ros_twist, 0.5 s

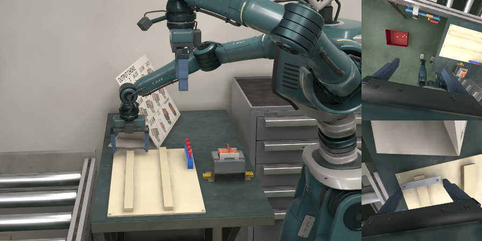R 573 -422 24, 0 -8 -100, -100 0 0, 104. L 430 234 442, 0 0 -100, 0 -100 0, 110. Base. Camera 515 1585 788, -6 -95 -31, -100 6 -1

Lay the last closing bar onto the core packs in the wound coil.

right_twist: {linear: {x: 0.000, y: 0.001, z: 0.000}, angular: {x: 0.00, y: 0.00, z: 0.00}}
right_gripper: {position: 0.056}
left_twist: {linear: {x: 0.000, y: 0.000, z: 0.000}, angular: {x: 0.00, y: 0.00, z: 0.00}}
left_gripper: {position: 0.110}
cmd_vel: {linear: {x: 0.000, y: 0.000}, angular: {z: 0.000}}
